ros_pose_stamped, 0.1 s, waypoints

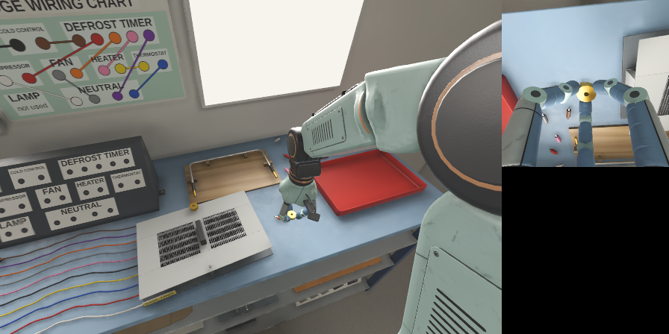R 369 -39 99, 0 1 -100, 56 83 1, 19, tips 0 -17 146, 16 10 146, -15 9 146. Base. Camera 54 185 633, 69 -22 -69, -30 -95 0
pose: {position: {x: 0.3689, y: -0.0393, z: 0.0992}, orientation: {x: 0.295, y: 0.956, z: 0.003, w: 0.002}}
gripper: {position: 0.0193}
thumb: {thumb_x: 0.0000, thumb_y: -0.0170, thumb_z: 0.1463}
index: {index_x: 0.0161, index_y: 0.0100, index_z: 0.1463}
middle: {middle_x: -0.0146, middle_y: 0.0086, middle_z: 0.1460}
base: {forward: 0.0000, left: 0.0000, turn_left: 0.000}

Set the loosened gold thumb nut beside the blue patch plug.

pose: {position: {x: 0.3773, y: -0.0756, z: 0.0902}, orientation: {x: 0.510, y: 0.860, z: 0.003, w: 0.002}}
gripper: {position: 0.0052}
thumb: {thumb_x: 0.0000, thumb_y: -0.0084, thumb_z: 0.1425}
index: {index_x: 0.0018, index_y: 0.0023, index_z: 0.1386}
middle: {middle_x: -0.0029, middle_y: 0.0041, middle_z: 0.1407}
base: {forward: -0.0004, left: 0.0005, turn_left: 0.000}
